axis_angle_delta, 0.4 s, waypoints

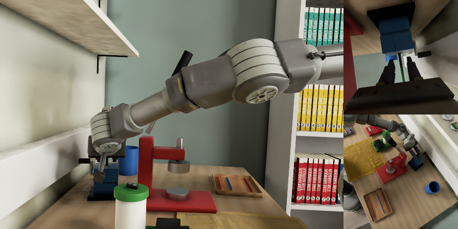R 740 217 122, 69 -56 -47, 63 78 0, 34. Camera 88 739 309, 62 -78 -7, -78 -62 4

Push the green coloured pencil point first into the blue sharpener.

position: -2.0 1.6 1.8
